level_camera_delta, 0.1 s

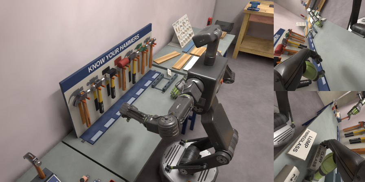R 327 1166 1416, -33 92 20, -54 -1 -84, 96, tips 15 -16 121, 21 109 122, 4 110 124, -12 111 120, -28 107 100. L -64 986 953, -29 94 18, -53 0 -85, 29, tips 15 -25 124, 24 -69 125, 6 -69 125, -9 -40 66, -21 -39 59. Base. Camera 1186, -1 62 78, 100 2 0

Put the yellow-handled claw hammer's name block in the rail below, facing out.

R500500500t500508503i500491503m500490502r500491502l500492505 L500500500500500500499t500501500m500500500r500500500l500500500 B500500500
